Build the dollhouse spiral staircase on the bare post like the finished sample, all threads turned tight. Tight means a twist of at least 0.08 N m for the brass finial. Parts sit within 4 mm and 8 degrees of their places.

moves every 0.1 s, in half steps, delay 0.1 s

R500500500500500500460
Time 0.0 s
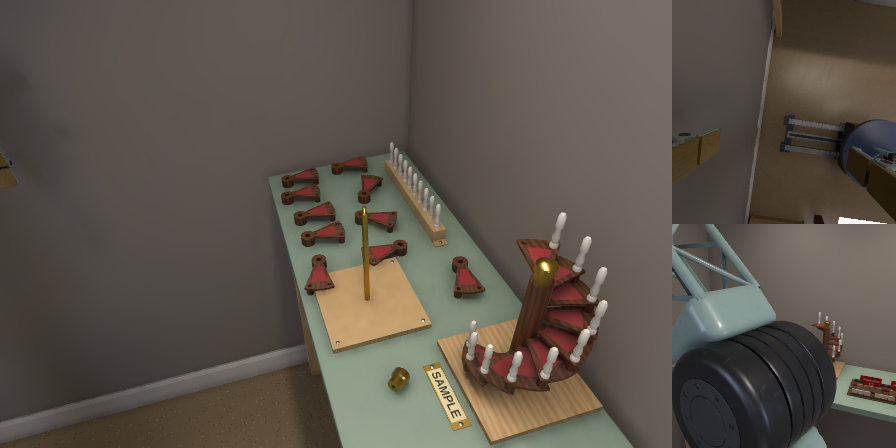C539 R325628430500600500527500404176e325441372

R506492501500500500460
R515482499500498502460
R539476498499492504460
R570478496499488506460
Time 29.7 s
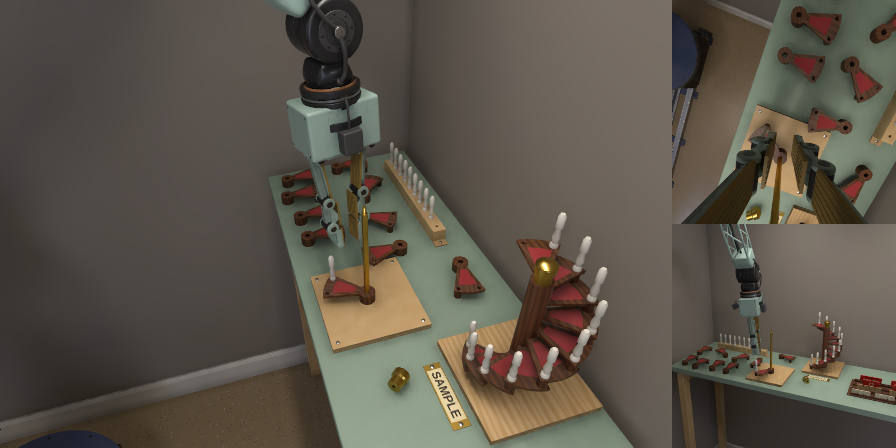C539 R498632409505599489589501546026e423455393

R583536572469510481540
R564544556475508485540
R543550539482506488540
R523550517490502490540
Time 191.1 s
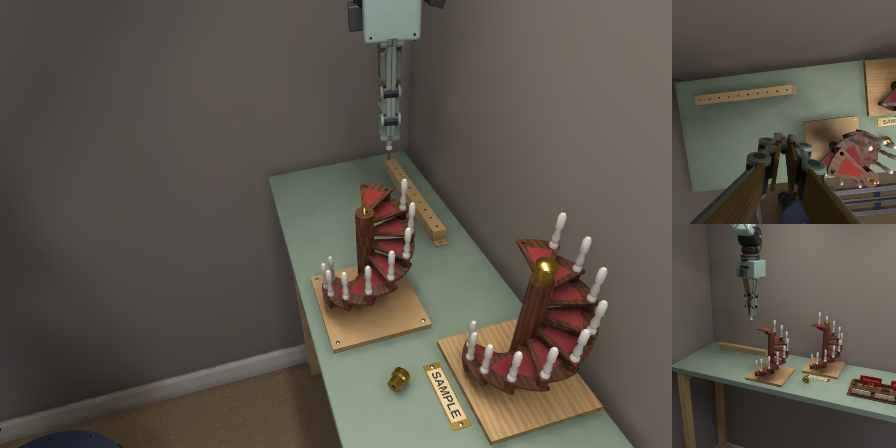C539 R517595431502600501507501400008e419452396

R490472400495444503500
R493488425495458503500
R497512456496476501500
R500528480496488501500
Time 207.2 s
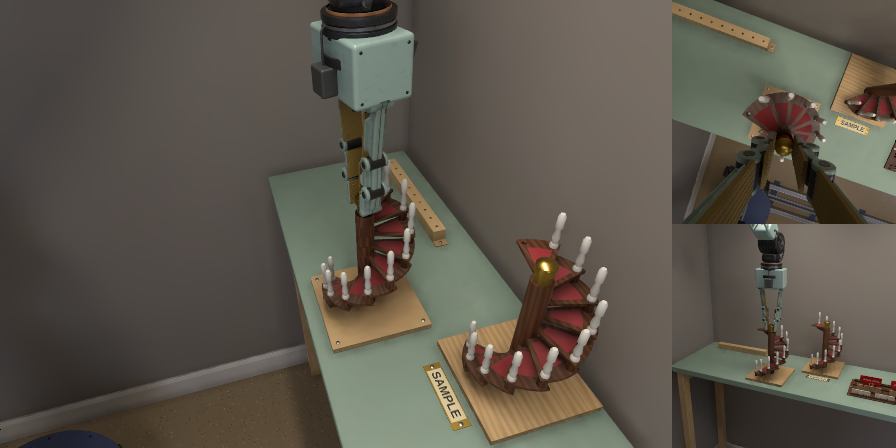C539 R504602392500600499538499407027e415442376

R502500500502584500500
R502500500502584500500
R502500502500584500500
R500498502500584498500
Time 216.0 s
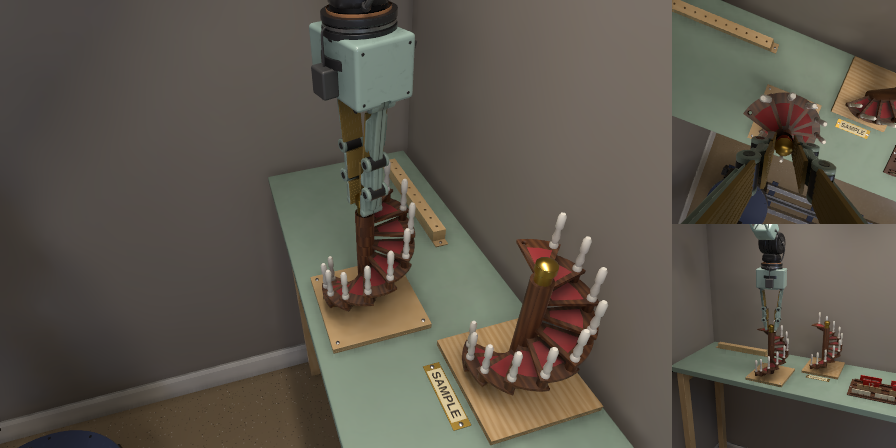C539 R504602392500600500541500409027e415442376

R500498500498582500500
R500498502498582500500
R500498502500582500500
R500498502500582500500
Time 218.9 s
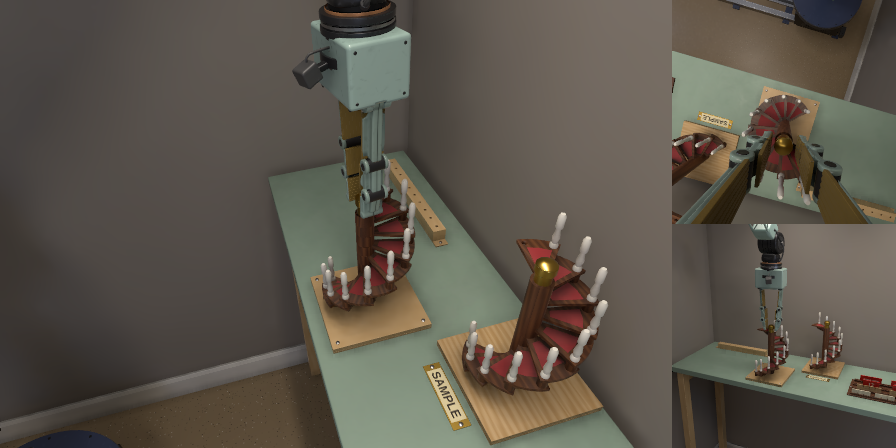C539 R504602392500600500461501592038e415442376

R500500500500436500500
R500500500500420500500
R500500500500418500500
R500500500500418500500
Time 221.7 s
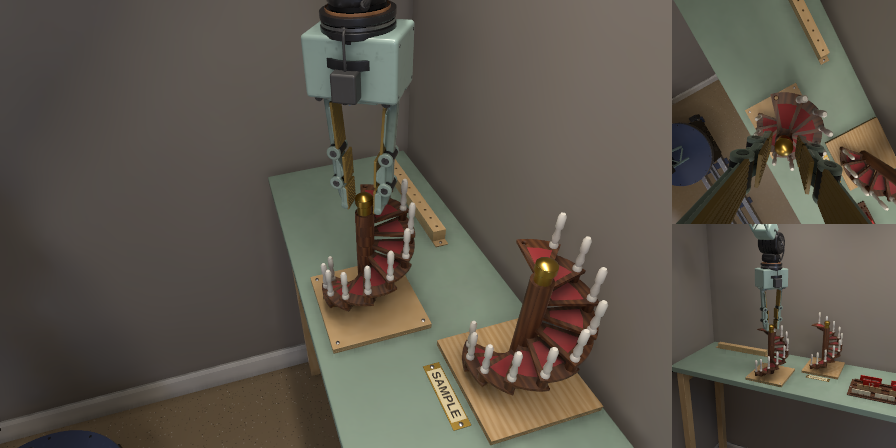C539 R504602392500600500595500470038e415442376

R500500500500418500500
R500500500500418500500
R500500500500418500500
R500500500500418500500
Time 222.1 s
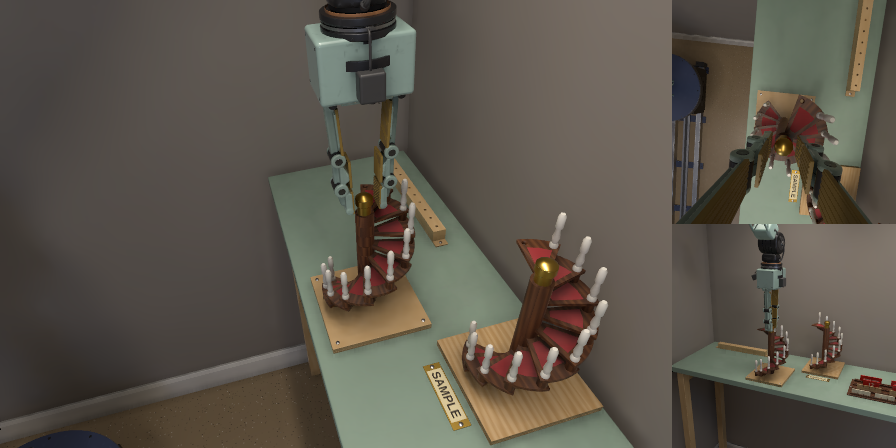C539 R504602392500600500596500530038e415442376

R500500500500418500500
R500500500500422500500
R500500500500448500500
hold
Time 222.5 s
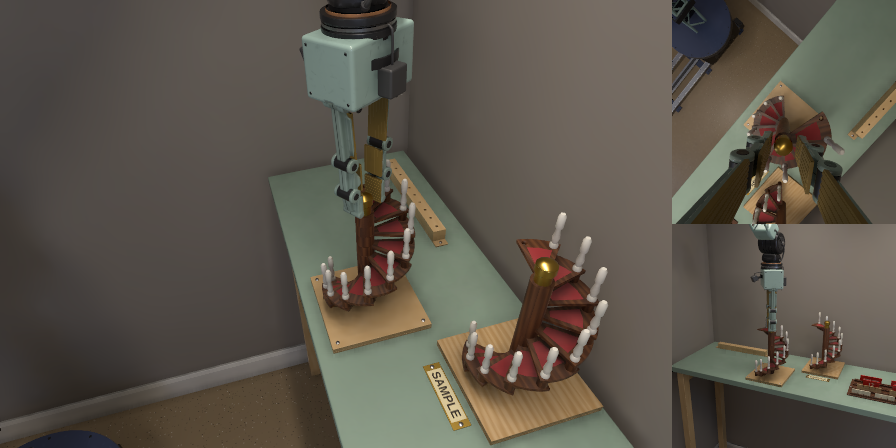C539 R504602392500600500563500578038e415442376

R500500500500498500500
R500500500500500500484
hold
hold
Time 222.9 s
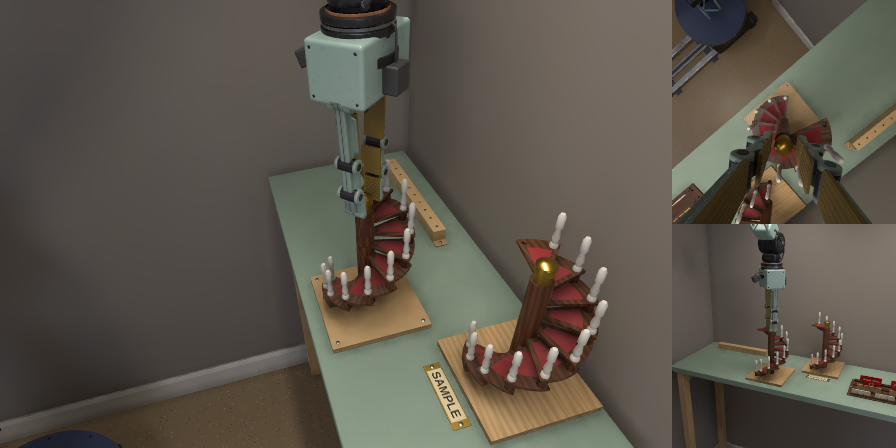C539 R504602392500600500555500584038e415442376

hold
hold
hold
R500500500500504500494
R500500500500532500500
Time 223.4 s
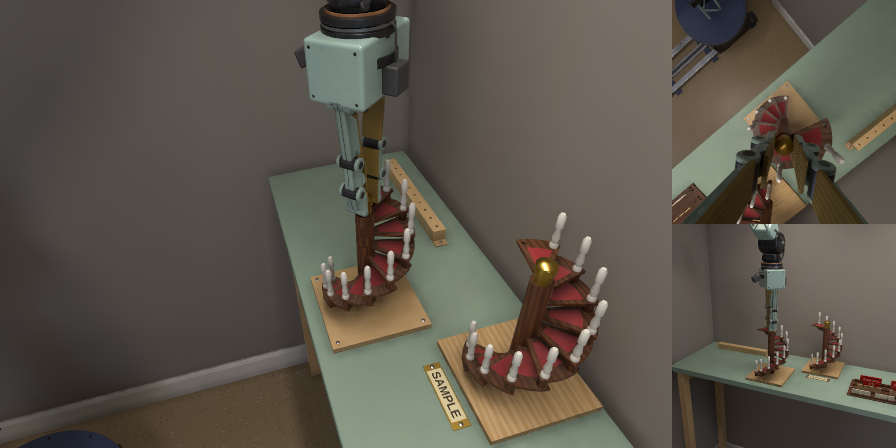C539 R504602392500600500555500584027e415442376

R500500500500562500500
R500500502500578500500
R500500502500582500500
R500500502500582500500
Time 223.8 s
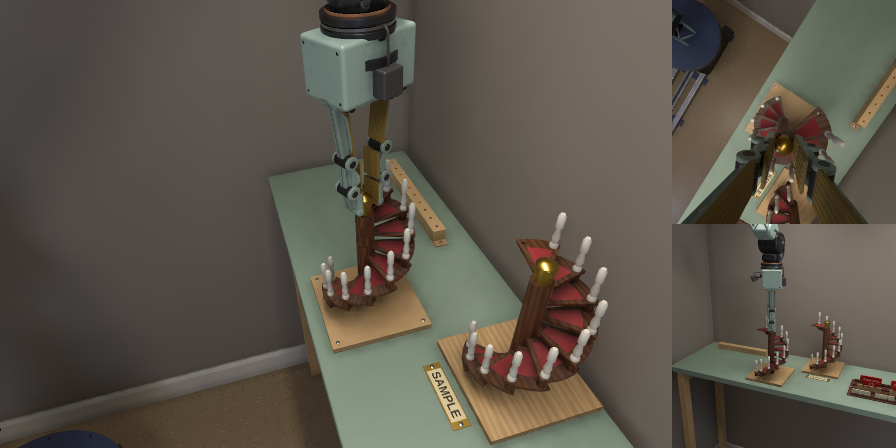C539 R504602392500600500582500558027e415442376

R500500500500582500500
R500500500500582500500
R500500500500582500500
R500500502500582500500
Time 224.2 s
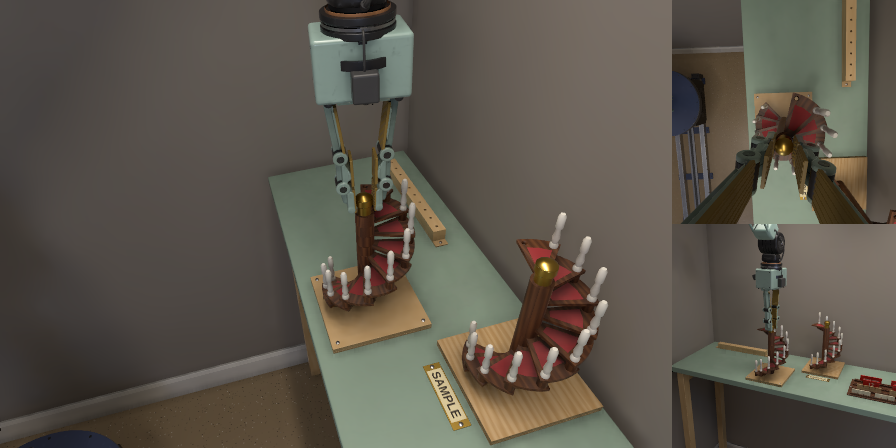C539 R504602392500600500600500501027e415442376

R500500502500582500500
R500500500500582500500
R500500500500582500500
R500500500500582500500
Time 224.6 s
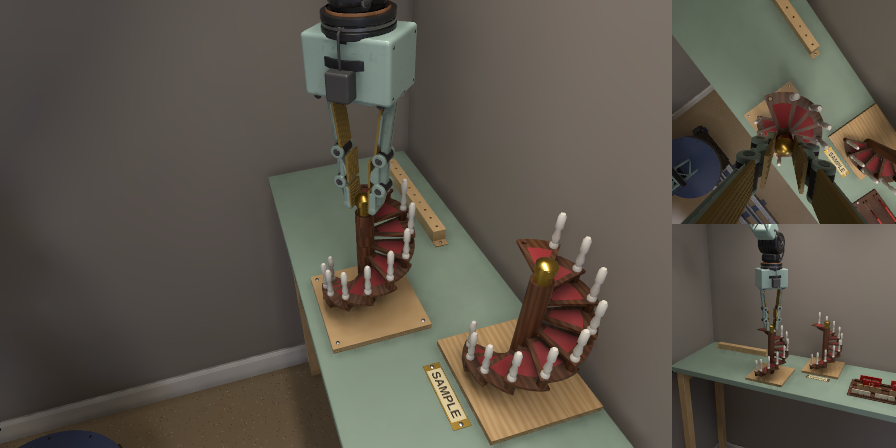C539 R504602392500600500578500438027e415442376

R500500502500582500500
R500500502500582498500
R500500502500582498500
R500500500500582500500
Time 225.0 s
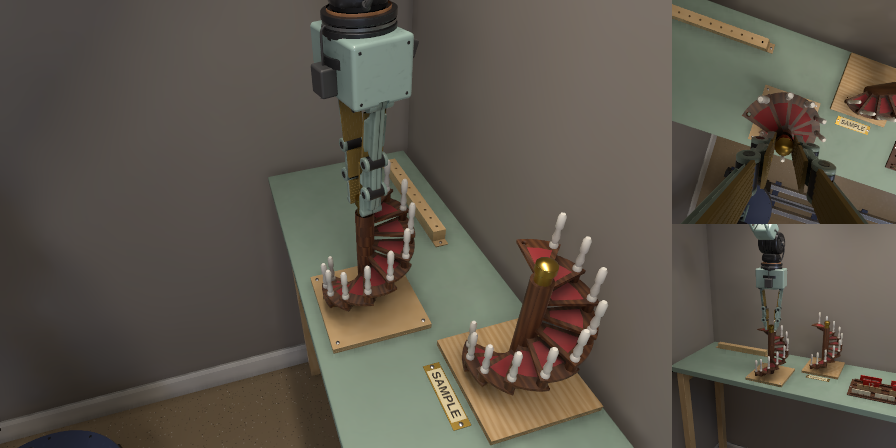C539 R504602392500600500529500404027e415441376

R500500500500582502500
R500500500500582500500
R500500502500582498500
R500500502500582498500
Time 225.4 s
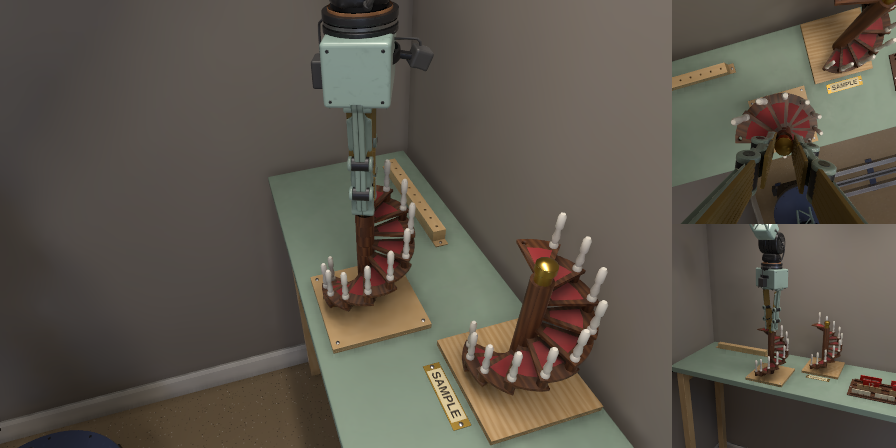C539 R504602392500600500477499403027e416442376

R500500502502582500500
R500500500502582500500
R500498500500582500500
R500498500500582500500
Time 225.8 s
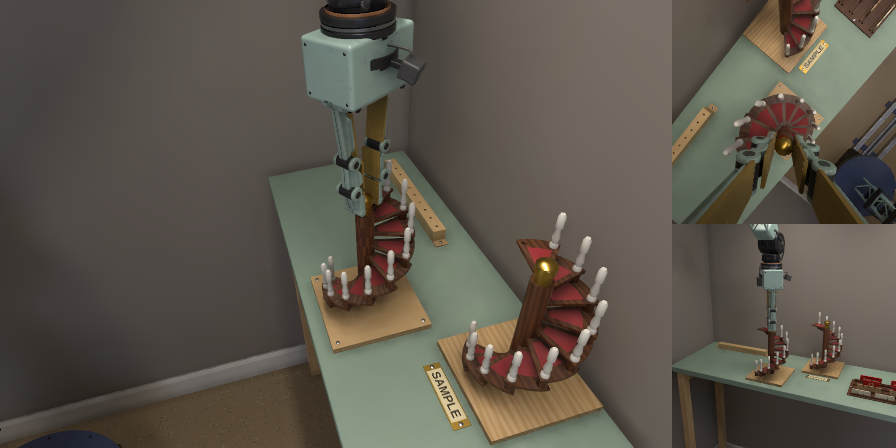C539 R504602392500600500426500433027e415442376

R500498502500582500500
R500498502502582500500
R500498502500582500500
R500498500500582500500
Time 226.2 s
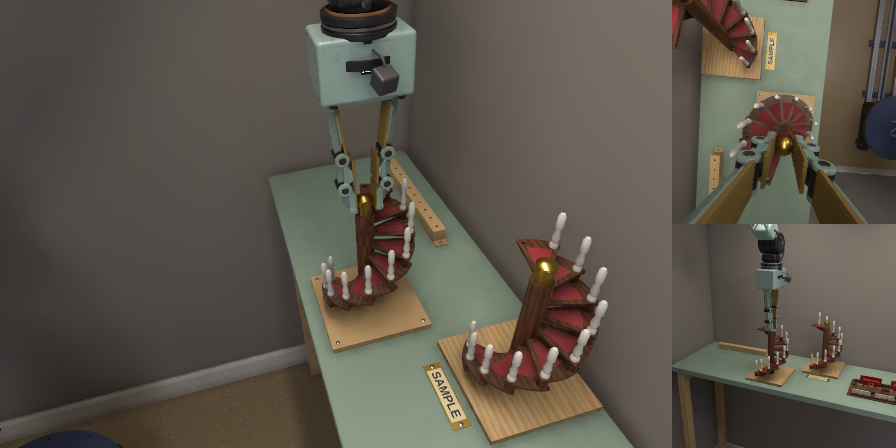C539 R504602392500600500401500486027e415442376

R500498502500582500500
R500498500500582498500
R500498502500582498500
R500498502500582498500
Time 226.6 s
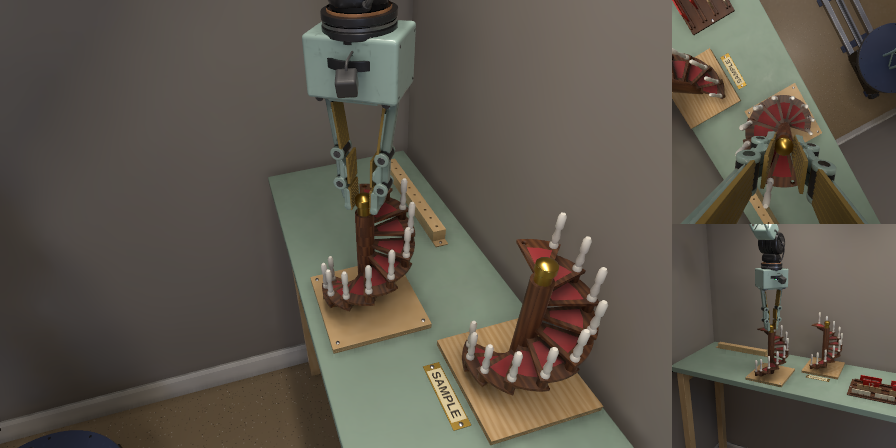C539 R504602392500600500411500545027e415442376

R500498502500582500500
R500498500500580500500
R500498500500554500500
R500498502500522498500
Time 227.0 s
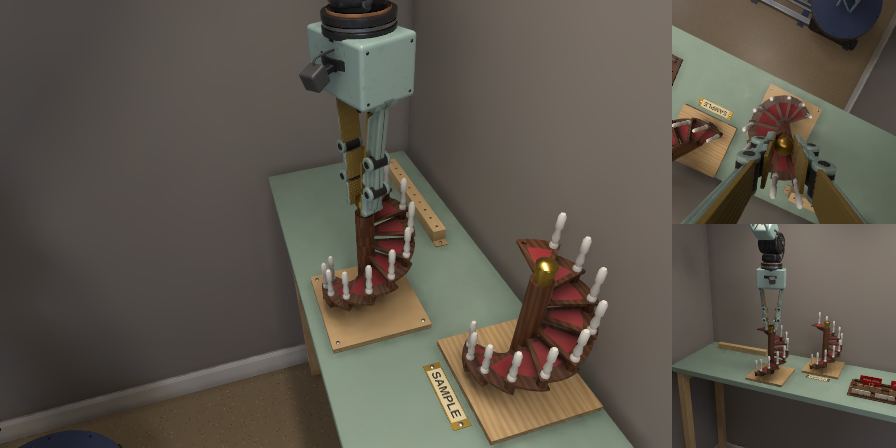C539 R504602392500600500452500588027e415442376

hold
R500498502500500500500
hold
R502498500500500500511
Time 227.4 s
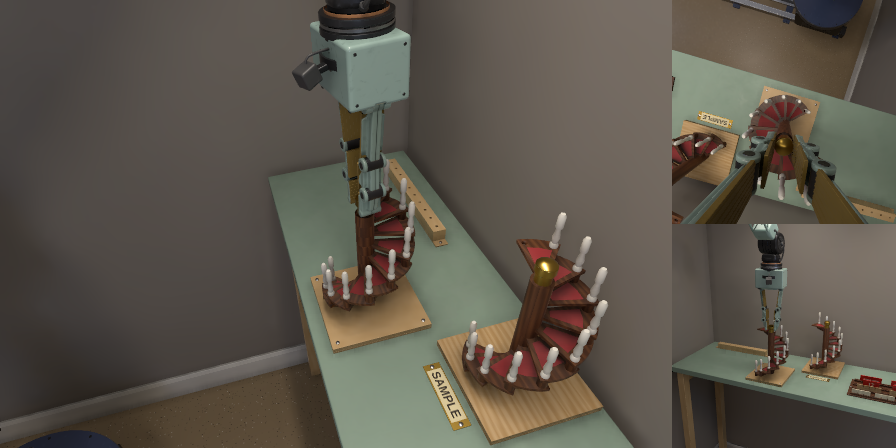C539 R504602392500600500461500592027e415442376

hold
hold
hold
R498500500500496500500
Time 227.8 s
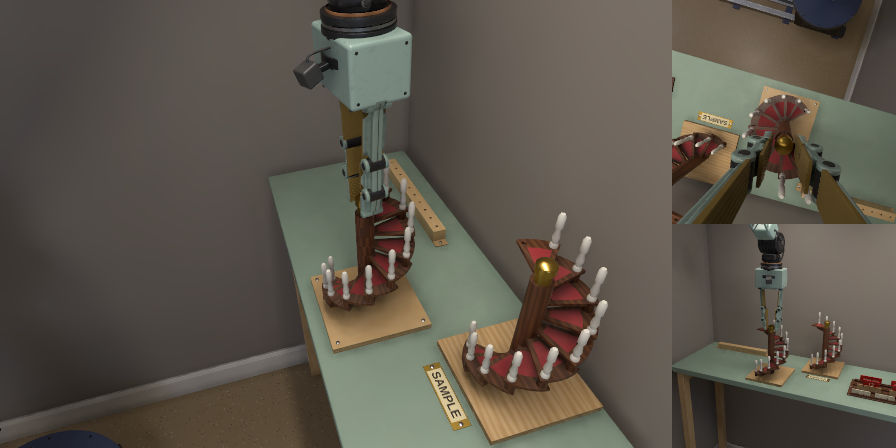C539 R504602392500600500461500592038e415442376

R498500500500472500500
R500500500500442500500
R500500500500422500500
R500502500500418500500
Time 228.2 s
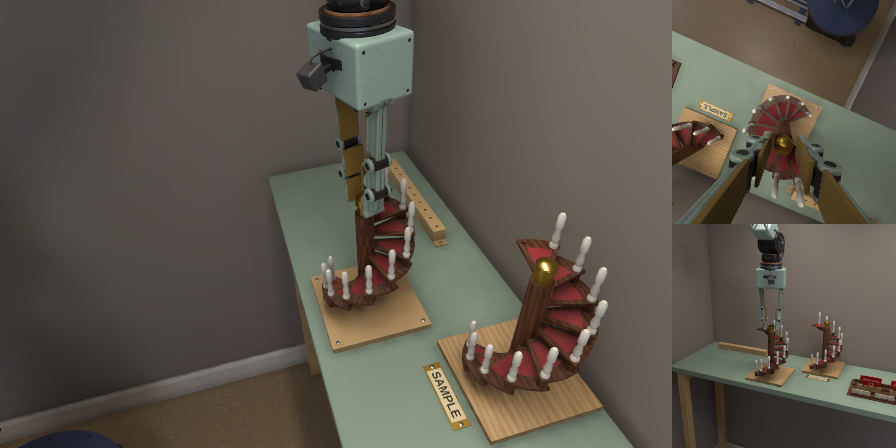C539 R504602392500600500443500582038e415441376

R500500500500418500500
R502500500500418500500
R502500500500418502500
R500500500500418502500
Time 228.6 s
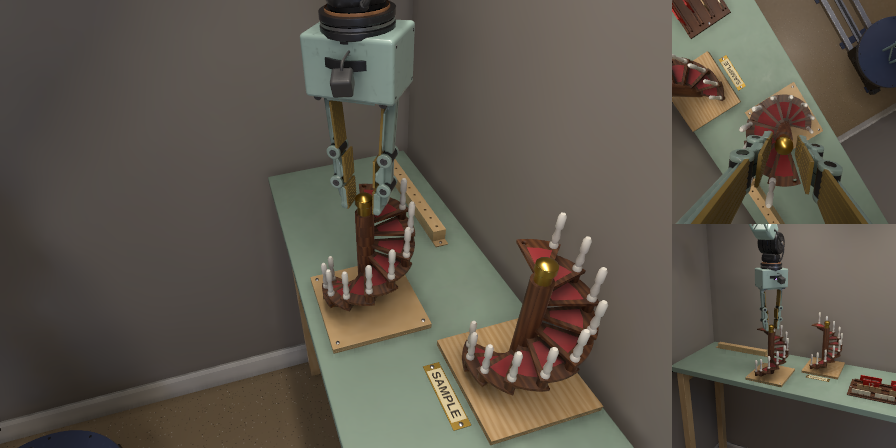C539 R504602392500600500404500528038e415442376

R500500500500418500500
R498500500500418500500
R498500500500418500500
R500500500500418500500
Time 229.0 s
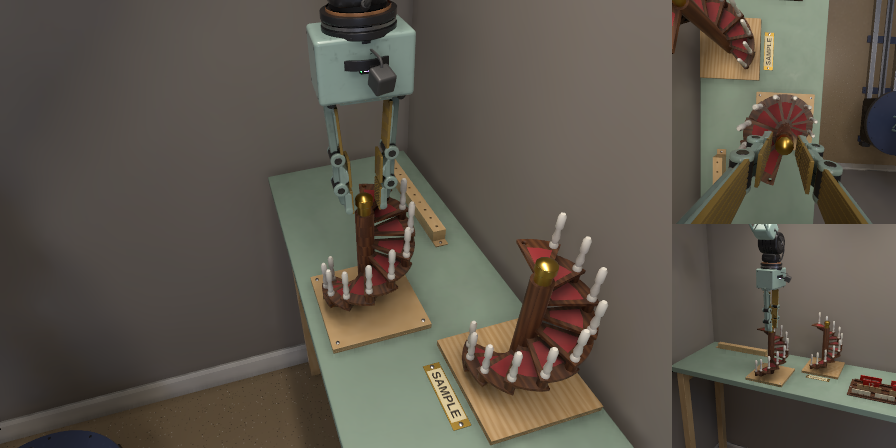C539 R504602392500600500405500469038e415442376

R500500500500418500500
R500500500500418500500
R500500500500418500500
R500498500500418500500
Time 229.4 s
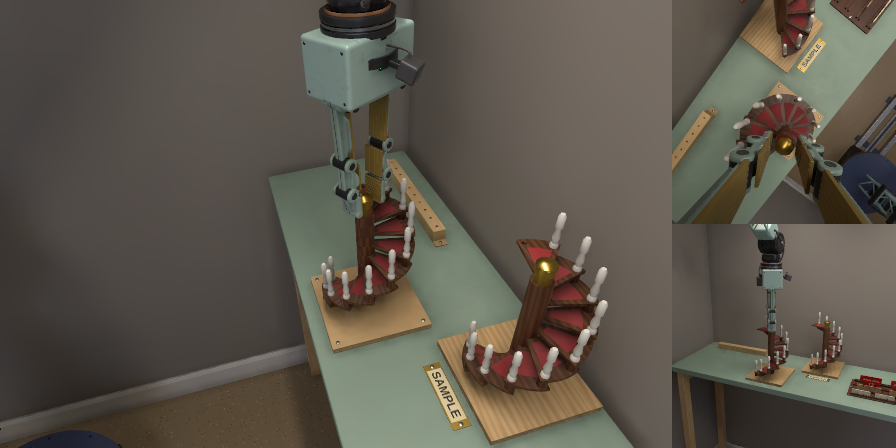C539 R504602392500600500434500425038e415442376

R500500500500418500500
R502502500500418500500
R500500500500418500500
R500498500500418500500
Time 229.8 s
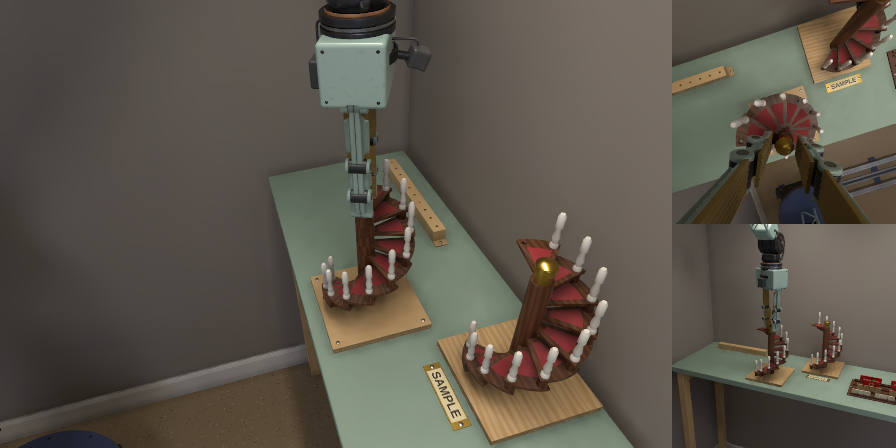C539 R504602392500600500496500400038e415442376

R500500500500418500500
R500500500500418500500
R500500500500418500500
R500500500500418500500
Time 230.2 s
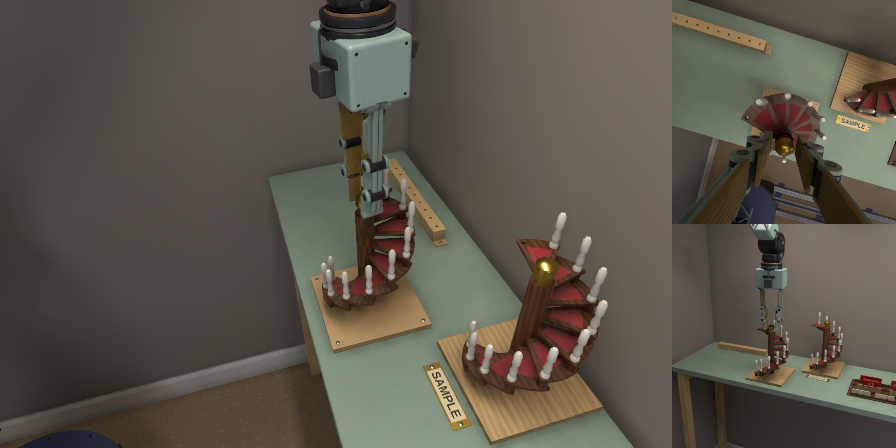C539 R504602392500600500553500415038e415441376

R500500500500420500500
R500500500498420500500
R500500500498418500500
R500500500500418500500
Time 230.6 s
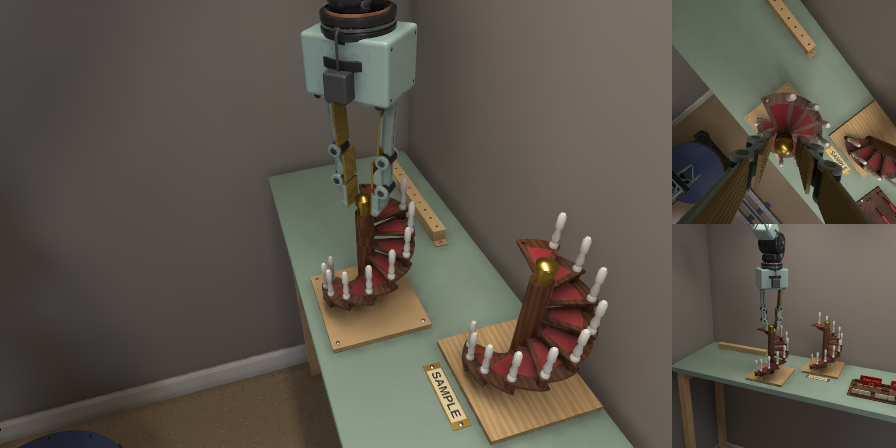C539 R504602392500600500588500453038e415442376

R500502500500418502500
R500500500500418500500
R500500502500418500500
R498500500500418500500
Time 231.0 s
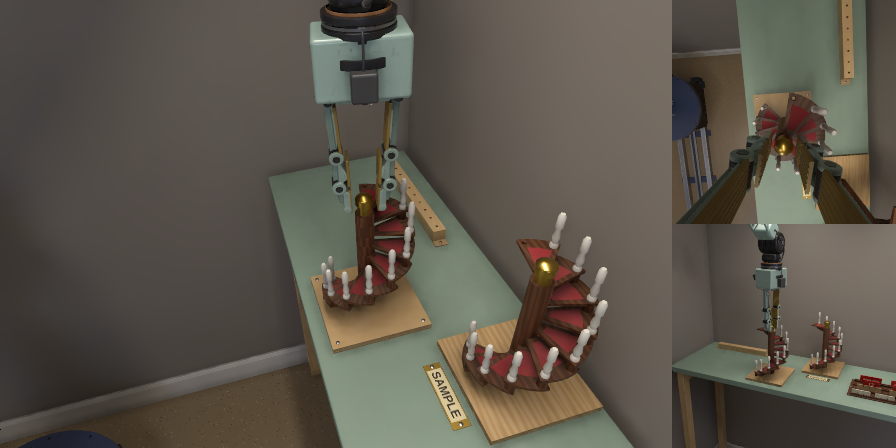C539 R504602392500600500599500512038e415442376

R500500498500418500500
R500500500500418500500
R500500500500420500500
R500500500500442500500
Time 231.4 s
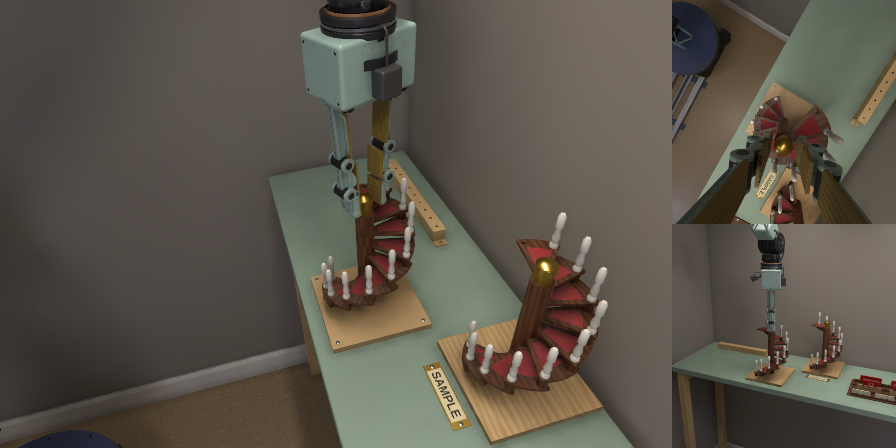C539 R504602392500600500570500572038e415442376

R500500500500474500500
hold
R500500500500502500484
hold
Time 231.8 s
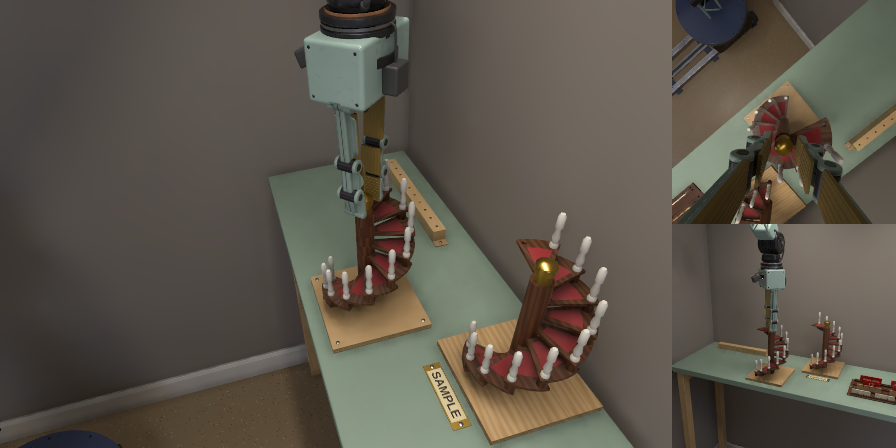C539 R504602392500600500555500584038e415442376

hold
hold
hold
hold
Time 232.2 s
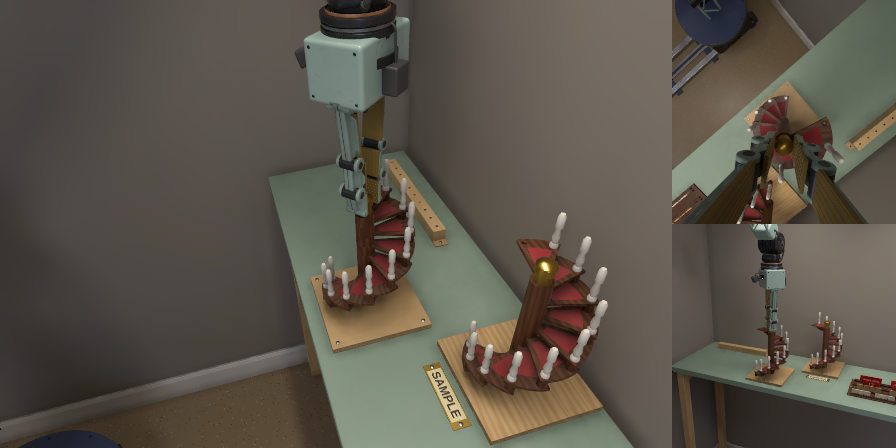C539 R504602392500600500555500583027e415442376

R502498500500500500494
R502498500500524500500
R502498500500556500500
R500498500500578500500
R500498500500582500500
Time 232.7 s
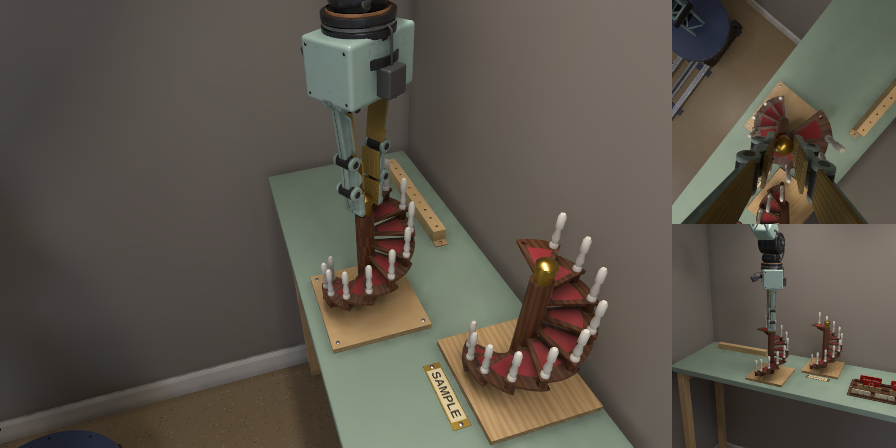C539 R504602392500600500580500560027e415442376

R500498500500582500500
R500498500500582500500
R500498500500582500500
R500498500500582500500
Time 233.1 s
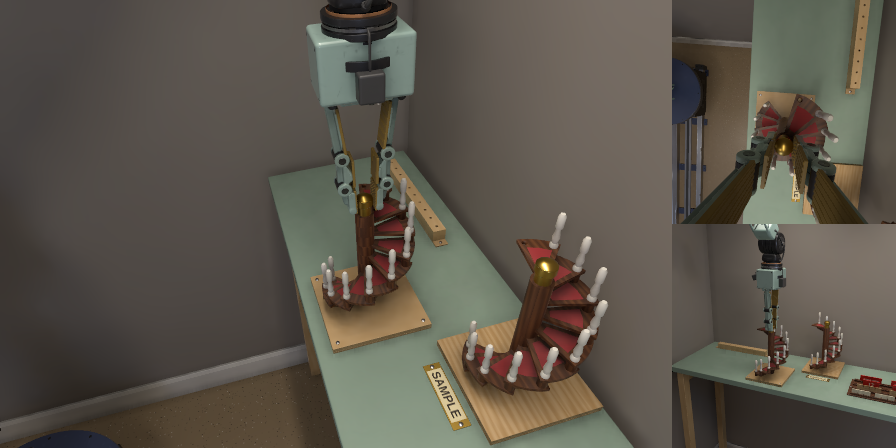C539 R504602392500600500599500512027e415442376

R500498500500582500500
R500498500500582500500
R500498502500582500500
R500498502500582500500
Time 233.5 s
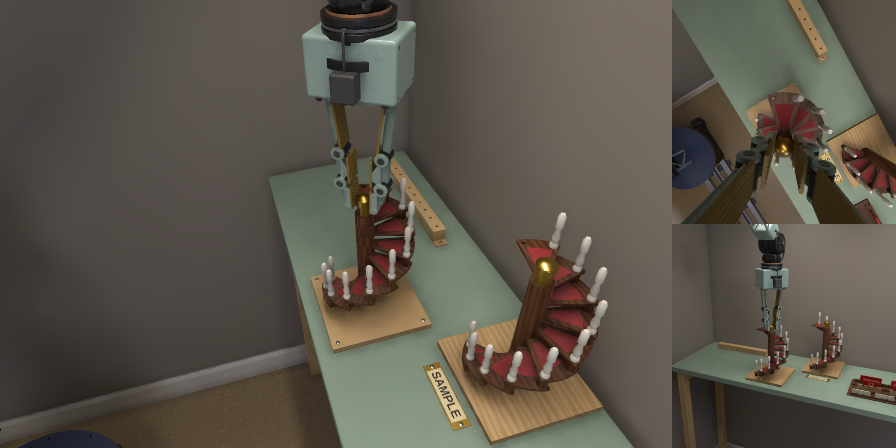C539 R504602392500600500588500453027e415442376

R500498500500582500500
R500498500500582500500
R500498500500582500500
R500498502498582500500
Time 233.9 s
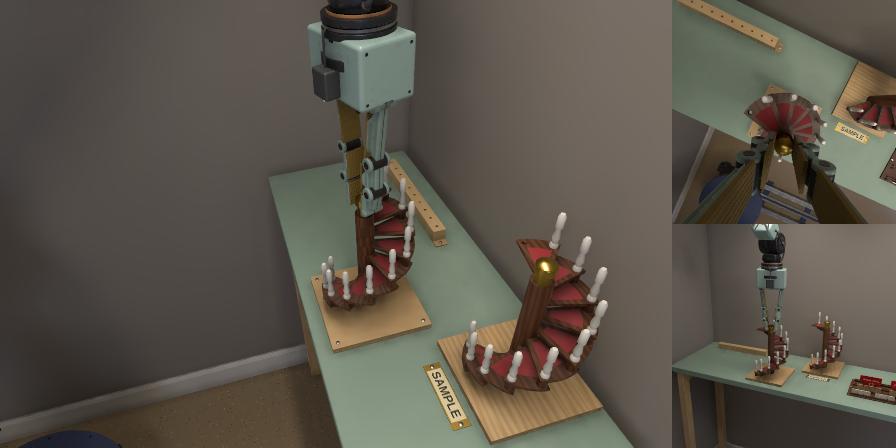C539 R504602392500600500546500411027e415442376

R500498502498582500500
R500498502500582500500
R500498500500582500500
R500498500500582500500
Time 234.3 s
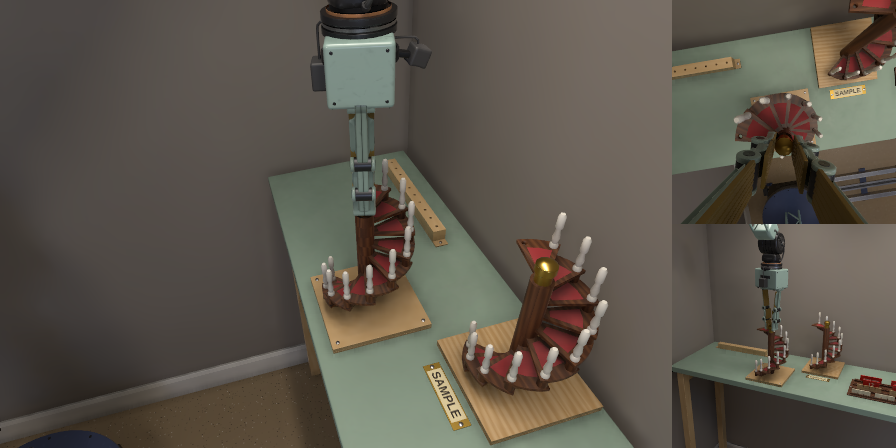C539 R504602392500600500481500402026e416442376

R500498500500582498500
R500498502500582498500
R500498502500582500500
R500498502502582500500
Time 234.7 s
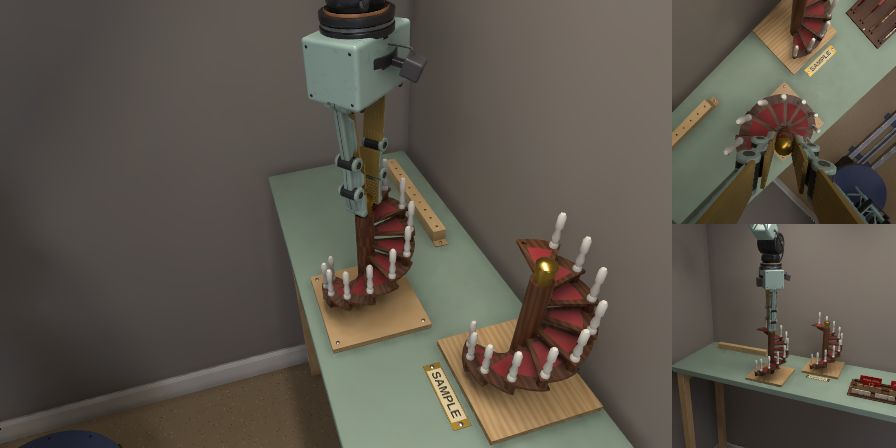C539 R504602392501600499434500425027e415442376

R500498500502582500500
R500498500500582500500
R500498502500582500500
R500498502500582500500
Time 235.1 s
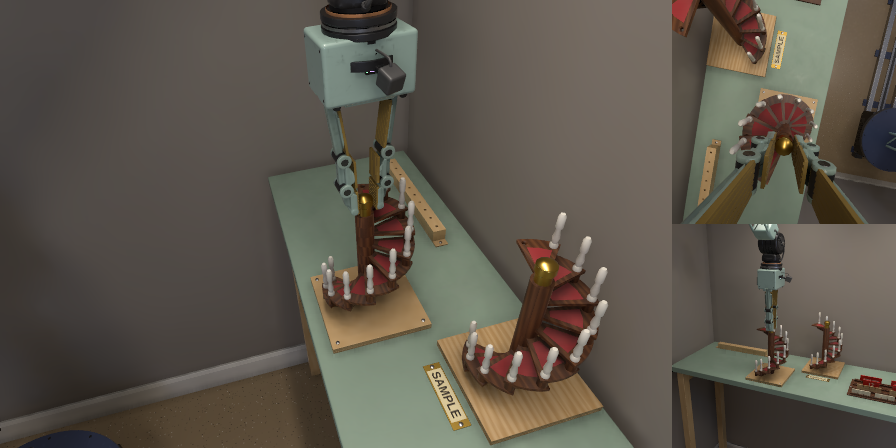C539 R504602392500600499401500483026e415442376

R500498502500582500500
R500498502500582498500
R500498502500582498500
R500498500502582498500
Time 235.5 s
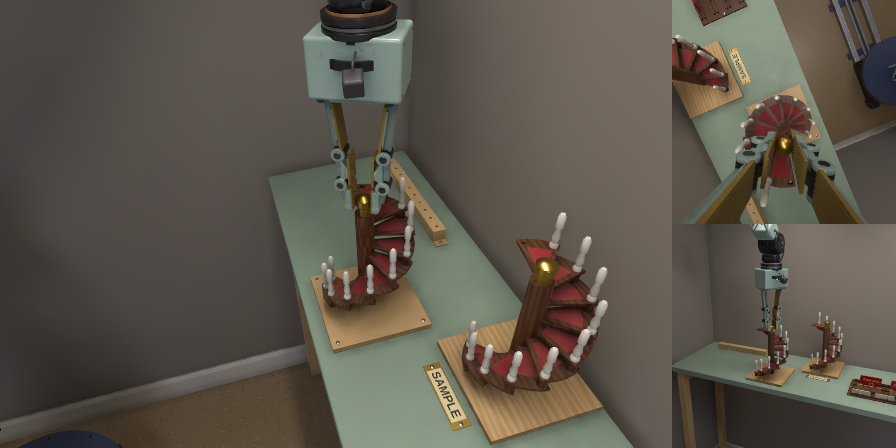C539 R504602392500600499409500542027e415442376

R502498500502582500500
R502498502500582500500
R502498502500582500500
R500498502500562498500
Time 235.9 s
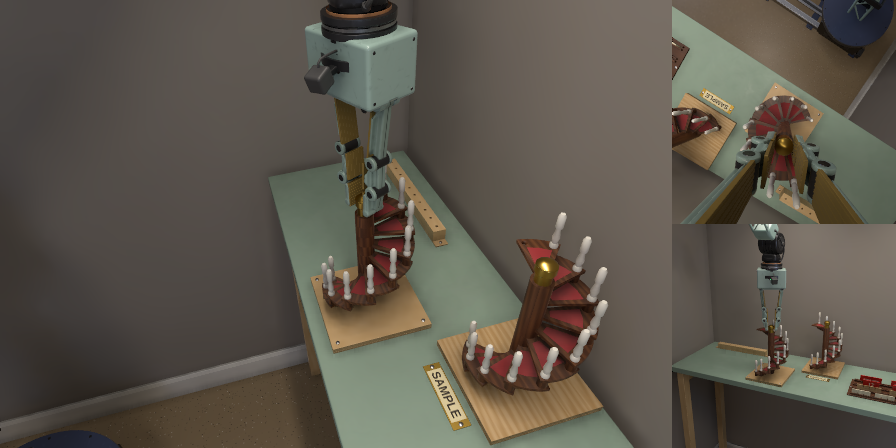C539 R504602392499600499443500582027e416442376

R500498500500530498500
hold
hold
R502498502500498500511
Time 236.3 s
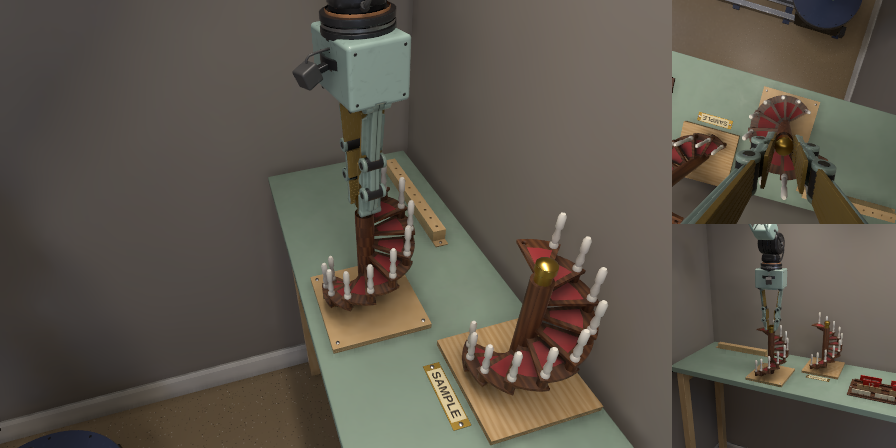C539 R504602392500600499461501592027e415442376

hold
hold
hold
R498500498
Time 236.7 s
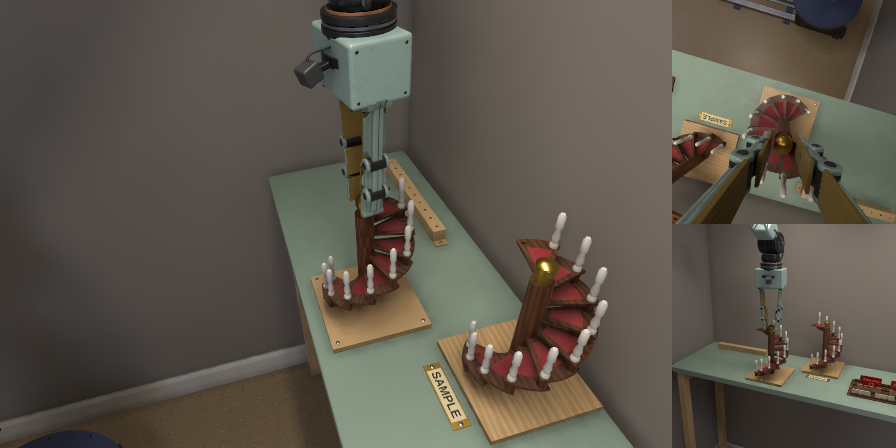C539 R504602393500600499461501592038e415442376

R498500498502480500500
R500500500502446500500
R500500500500424500500
R500500502500418500500
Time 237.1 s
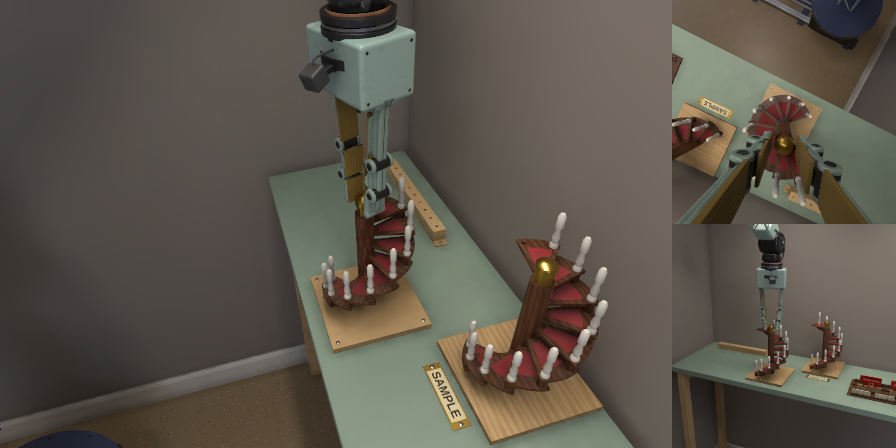C539 R504602392500600500433500575038e415442376

R500500500500418500500
R500500498500418500500
R500500500500418500500
R500500500500418500500
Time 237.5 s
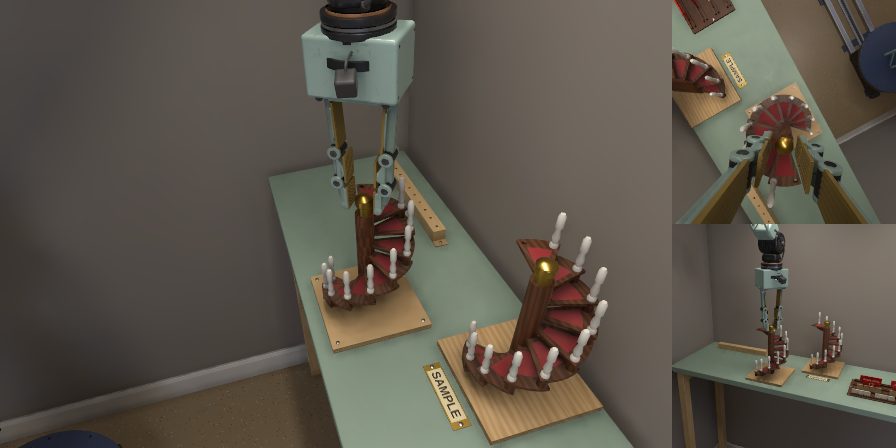C539 R504602392500600500405500531038e415442376

R500500500500418500500
R500500500500418500500
R500500500500418500500
R500500500500418500500
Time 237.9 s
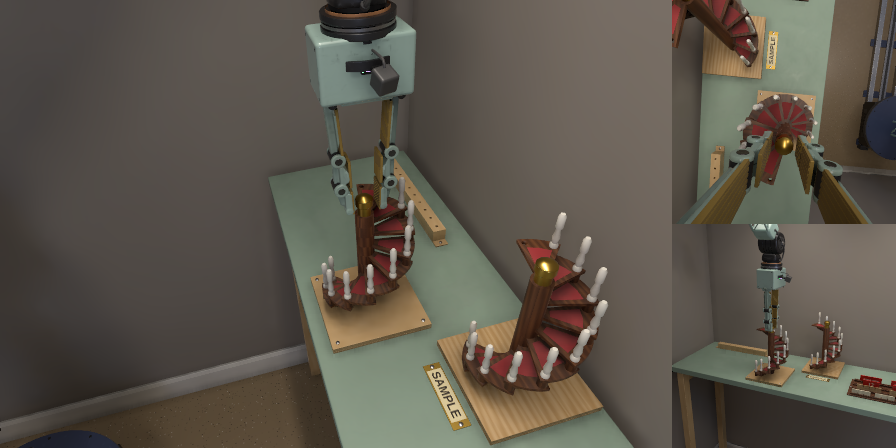C539 R504602392500600500404500471038e415442376

R500500500500418500500
R500500500500418500500
R500500500500418500500
R500500500500418500500
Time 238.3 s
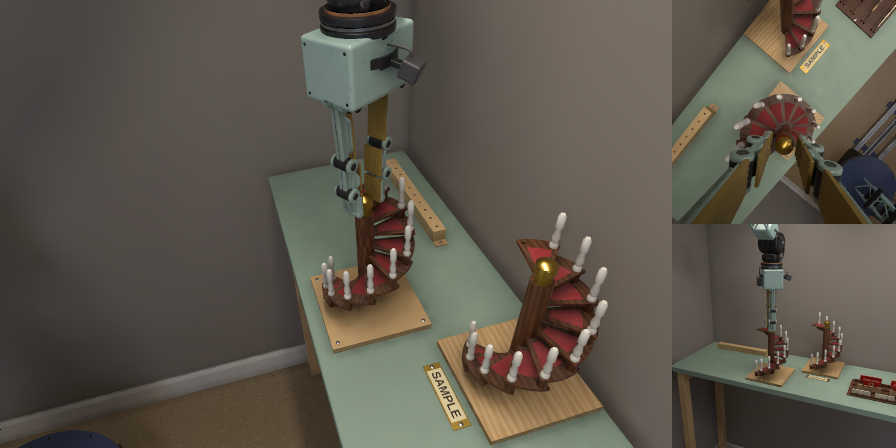C539 R504602392500600500444500417038e415442376

R500500500500418500500
R500500500500418500500
R500500500500418500500
R500500500500418500500
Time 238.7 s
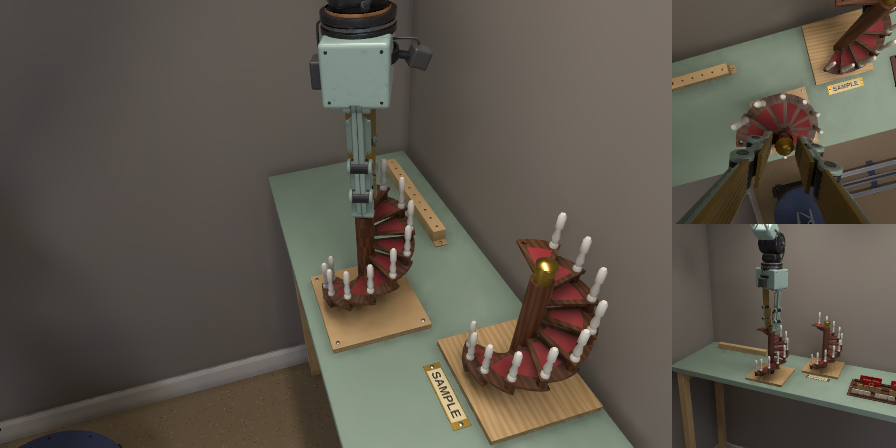C539 R504602392500600500500500400038e415442376

R500500500498418500500
R500500500498418500500
R500500502500420500500
R500498500500420500500
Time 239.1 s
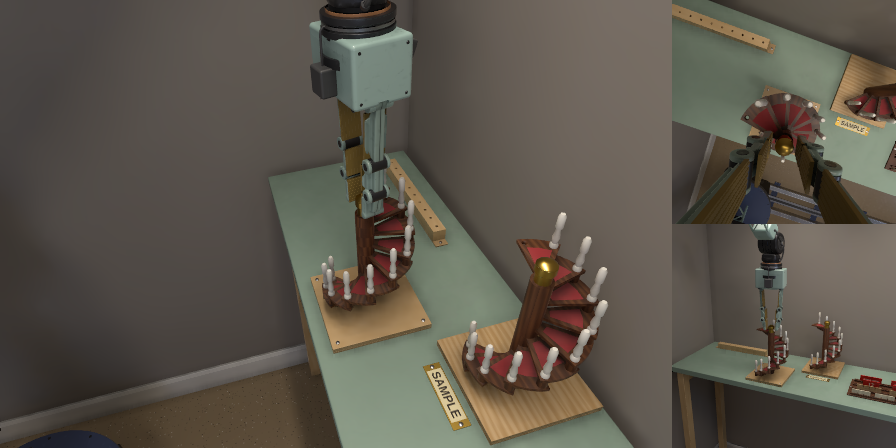C539 R504602392500600500551500414038e415442376

R500502500500418500500
R500500500500418500500
R500500498500418500500
R500500500500418500500
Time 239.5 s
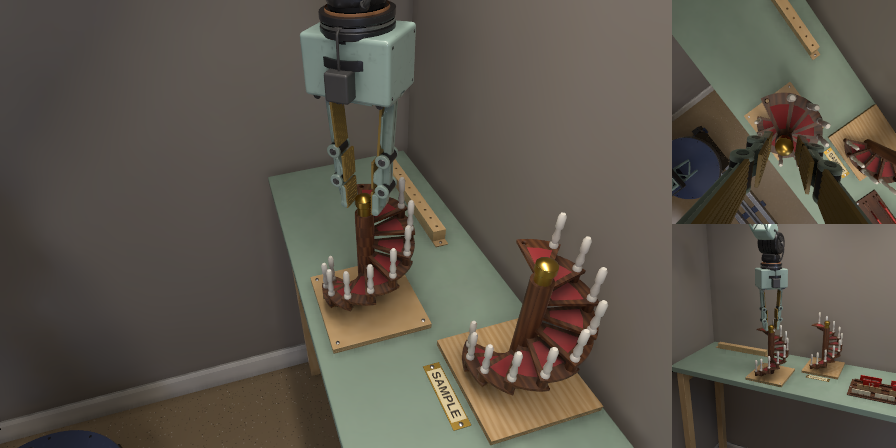C539 R504602392500600500591500458038e415442376

R500500500500418500500
R500500500500418500500
R500500500500418500500
R500500500500418500500
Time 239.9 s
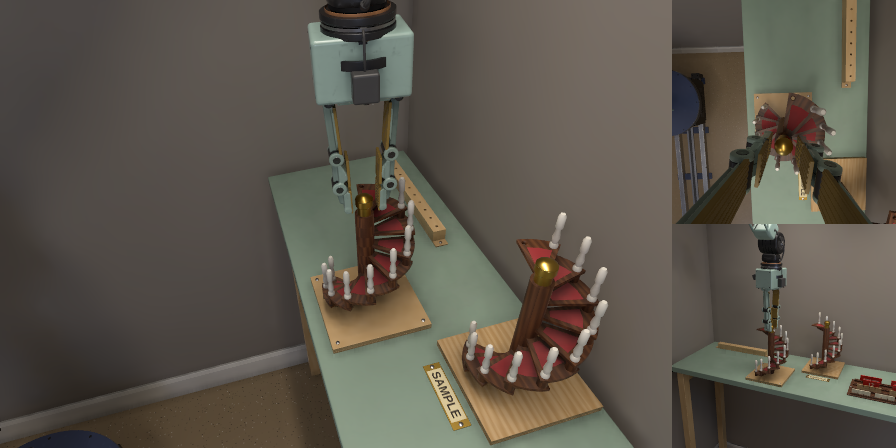C539 R504602392500600500599500517038e415442376

R500500500500418500500
R500500500500418500500
R500500500500418500500
R500500500500438500500
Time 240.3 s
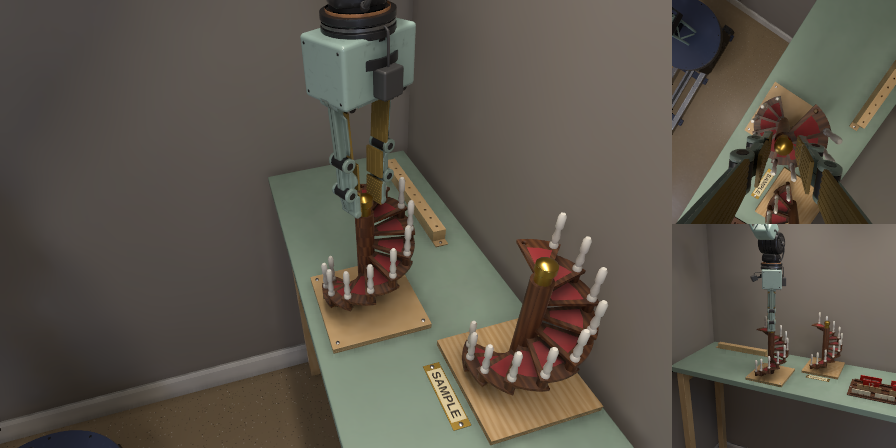C539 R504602392500600500566500575038e415442376

R500500500500470500500
R500500500500492500500
hold
R500500500500500500477
